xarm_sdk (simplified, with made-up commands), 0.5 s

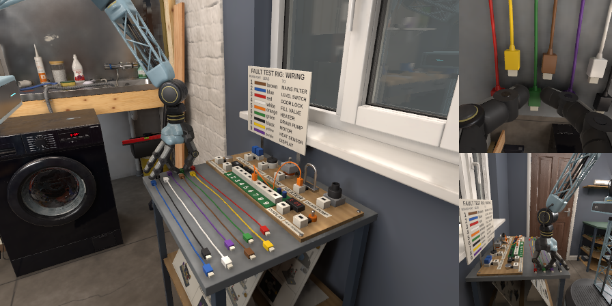R 599 233 23, 1 0 -100, -100 -6 -1, 12, tips 0 -20 176, 30 116 164, 0 16 178, -30 120 161. Base. Camera 354 -707 447, 40 84 -36, 90 -44 -2
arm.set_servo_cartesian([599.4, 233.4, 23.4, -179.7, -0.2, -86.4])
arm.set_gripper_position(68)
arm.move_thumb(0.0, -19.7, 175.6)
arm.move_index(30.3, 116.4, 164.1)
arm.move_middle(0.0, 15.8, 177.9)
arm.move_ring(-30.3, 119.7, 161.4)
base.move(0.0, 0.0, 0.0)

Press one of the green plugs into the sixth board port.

arm.set_servo_cartesian([598.4, 233.5, 38.2, -180.0, -0.3, -86.4])
arm.set_gripper_position(0)
arm.move_thumb(0.0, -15.7, 174.6)
arm.move_index(30.3, 113.9, 166.1)
arm.move_middle(0.0, 10.8, 176.3)
arm.move_ring(-30.3, 109.4, 169.1)
